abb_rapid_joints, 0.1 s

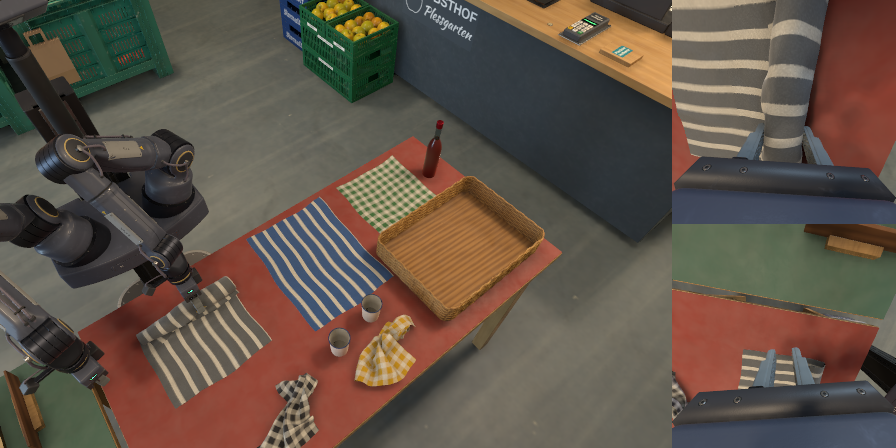R joints 3 33 6 90 -27 61 91, 508 -237 171, -1 0 -100, -97 -25 0, 22. L joints -70 70 -53 119 -105 -26 55, 396 36 35, 22 0 -97, -97 2 -22, 51. Torso joints 537. Base. Camera 1118 1 1216, -47 36 -80, 62 78 -1
T_ROB_R: MoveAbsJ [3.3,33.4,5.7,89.8,-26.8,60.6,91.2], vmax, fine, tool0;
T_ROB_R: g_MoveTo 22.2;
T_ROB_L: MoveAbsJ [-69.6,69.6,-53.0,119.1,-104.9,-26.2,55.1], vmax, fine, tool0;
T_ROB_L: g_MoveTo 50.5;
Set_torso [537.4];
Set_base [0.0,0.0,0.0];

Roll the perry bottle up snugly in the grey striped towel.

T_ROB_R: MoveAbsJ [3.3,33.4,5.7,89.9,-26.9,60.5,91.2], vmax, fine, tool0;
T_ROB_L: MoveAbsJ [-68.4,71.7,-56.6,114.3,-113.6,-36.2,62.7], vmax, fine, tool0;
T_ROB_L: g_MoveTo 41.7;
